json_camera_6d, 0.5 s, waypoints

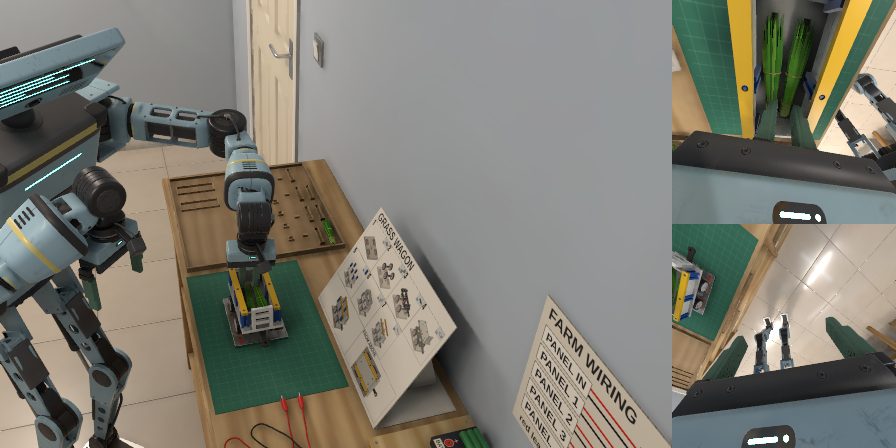R -412 113 1321, -4 81 59, -42 52 -74, 110. L -211 139 1698, -14 73 67, -97 4 -24, 19. Base. Camera 1220, 5 -81 -59
{"right": {"position": [-0.412, 0.113, 1.321], "rotation": [0.905, 0.282, -0.318, -0.423, 0.521, -0.741], "gripper": 0.110}, "left": {"position": [-0.211, 0.139, 1.698], "rotation": [0.202, 0.678, -0.706, -0.970, 0.038, -0.241], "gripper": 0.019}, "base": [0.000, 0.000, 0.000]}

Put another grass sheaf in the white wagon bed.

{"right": {"position": [-0.412, 0.113, 1.321], "rotation": [0.905, 0.282, -0.318, -0.423, 0.521, -0.741], "gripper": 0.110}, "left": {"position": [-0.204, 0.096, 1.675], "rotation": [0.203, 0.675, -0.709, -0.970, 0.040, -0.239], "gripper": 0.019}, "base": [0.000, 0.000, 0.000]}
